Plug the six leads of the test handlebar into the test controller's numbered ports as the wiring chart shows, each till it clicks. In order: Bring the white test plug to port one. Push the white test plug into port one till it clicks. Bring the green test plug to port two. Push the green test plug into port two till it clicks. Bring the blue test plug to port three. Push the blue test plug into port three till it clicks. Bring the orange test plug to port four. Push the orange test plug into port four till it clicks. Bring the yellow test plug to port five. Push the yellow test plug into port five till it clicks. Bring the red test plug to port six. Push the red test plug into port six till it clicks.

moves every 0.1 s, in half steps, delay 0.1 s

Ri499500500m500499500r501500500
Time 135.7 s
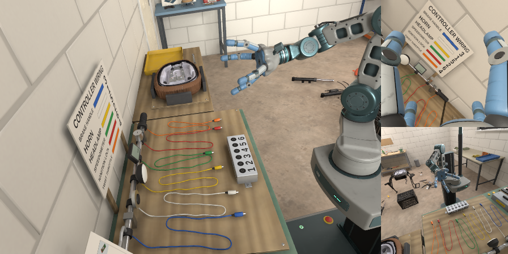C537 R528608465402507481481498598160t500407658i593500658m500593658r407500658e641574448

Ri499500499m500499499r501500499
Ri489500504m500484505r511500504
Ri487500504m500484505r513500504
Ri487500504m500484505r513500504
Rm500484503
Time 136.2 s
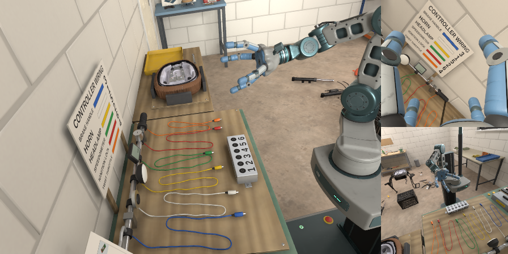C537 R528608465402507481481498598155t500407658i583500661m500580662r417500661e641574448

Ri494500501m500484503r506500501
Ri495500500m500484502r505500500
Ri496500500m500484501r504500500
Ri496500500m500484500r504500500
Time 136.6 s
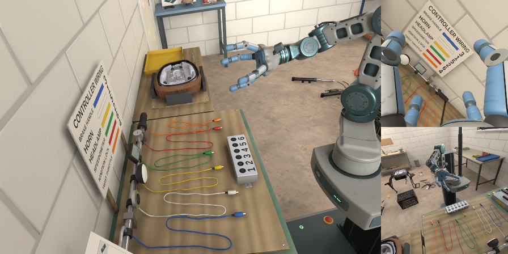C537 R528608465402507481481498598135t500407658i575500662m500560665r425500662e641574448

Ri495500500m500484500r505500500
Ri495500500m500484499r505500500
Ri495500500m500484498r505500500
Ri495500500m500484498r505500500
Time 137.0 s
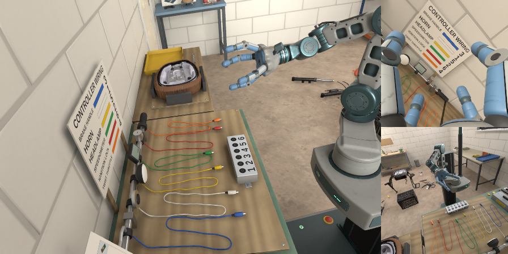C537 R528608465402507481481498598116t500407658i570500662m500542664r430500662e641574448

Ri495500500m500484497r505500500 B499500501
Ri496500499m500484496r504500499 B496500507
Ri496500499m500485495r504500499 B489500519
Ri496500499m500485495r504500499 B481499532
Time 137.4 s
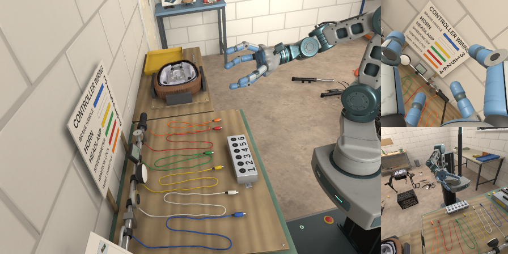C537 R528608463403507479478498598098t500407658i565500661m500523660r435500661e642574448

R502498498i495500499m500485494r505500499 B475499543
Ri495500499m500486493r505500499 B469499552
Ri495500499m500486493r505500499 B464498560
Ri495500499m500487492r505500499 B460497568
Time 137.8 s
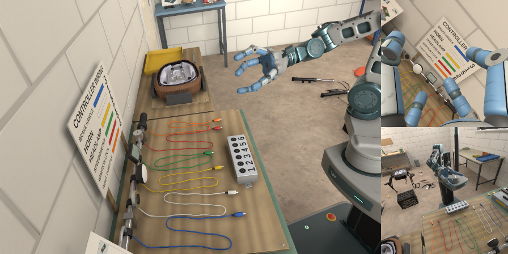C537 R536608448407507464463498593081t500407658i559500660m500507653r441500660e650574452

Ri495500498m500487491r505500498 B457497572
Ri496500498m500487491r504500498 B455497573
R500500500i496500498m500488490r504500498 B454497574
Ri497500499m500489490r503500499 B455497574
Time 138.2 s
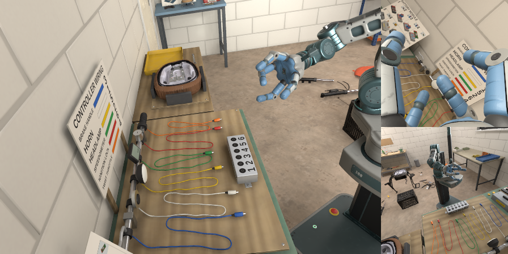C537 R550608431418507444443498582066t500407658i554500658m500492643r446500658e660574460

Rm500489489 B458497570
Rm500490490 B462497564
Rm500493491 B466498555
Rm500496493 B471498546
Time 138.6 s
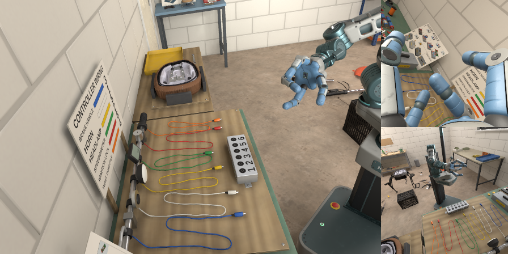C537 R565608418431507428428498569054t500407658i552500658m500480631r448500658e668574469

R500500502m500498495 B477499536
Rm500498495 B484499525
Rm500498495 B492499513
R498502500m500499495 B498499502
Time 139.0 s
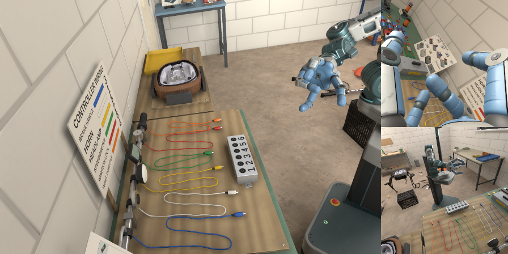C537 R572608414437507423423498563052t500407658i552500658m500478626r448500658e670574473

Rm500499495 B500499491
Rm500499495 B500499480
Rm500499495 B501499469
Rm500499495 B501499460
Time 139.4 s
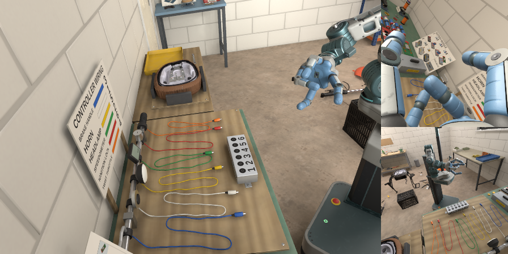C537 R571608421433507426426498567051t500407658i552500658m500476619r448500658e672574474

R498500500m500499495 B500499452
Rm500499495 B500499443
Rm500500495 B500499435
R500500500m500500495 B500499431
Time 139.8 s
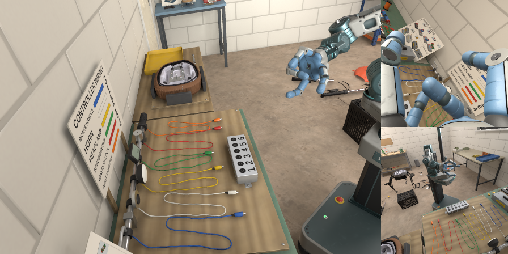C537 R568608441421507439439498579050t500407658i552500658m500475613r448500658e676574476

Rm500500495 B499499427
Rm500500495 B499499423
Rm500500495 B500499421
R500500500m500500495 B500499421
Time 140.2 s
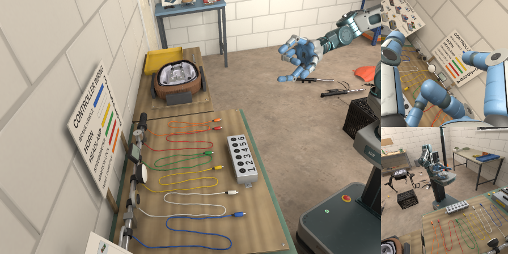C537 R569608465410507456456498590050t500407658i552500658m500475608r448500658e682574478

Rm500500495 B499499424
Rm500501495 B499499426
Rm500501495 B499499430
Rm500501495 B499499436
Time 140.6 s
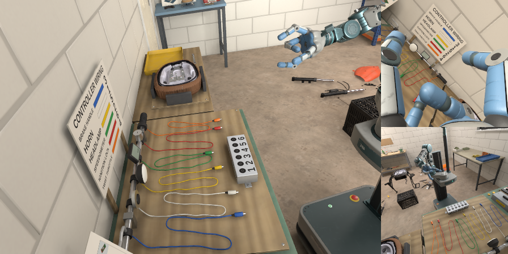C537 R578608494402507481480498598050t500407658i552500658m500476601r448500658e691574478

B499499443
B500499450
B500499459
R498500498 B499499470
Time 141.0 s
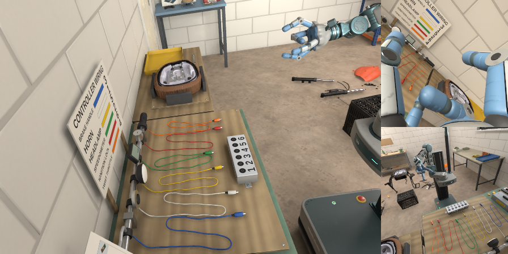C537 R587608511400507496496498600051t500407658i552500658m500477598r448500658e696574476

B499499480
B499499489
R498500500 B504499495
R498500500 B515499494
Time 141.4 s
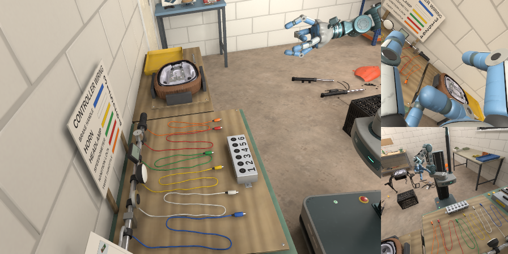C537 R590608515400507501501498600051t500407658i552500658m500477598r448500658e697574476

B529499492
B542499494
B551500491
B556500487
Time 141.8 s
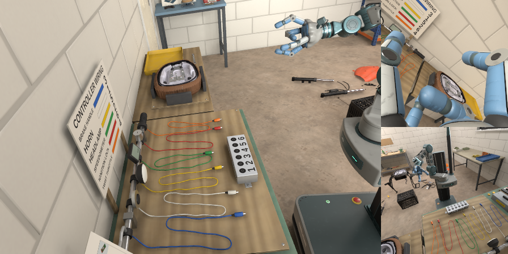C537 R576608521400507506506498600051t500407658i552500658m500477598r448500658e681574476

B557500484
R500500500 B554500484
B546500487
B535501491
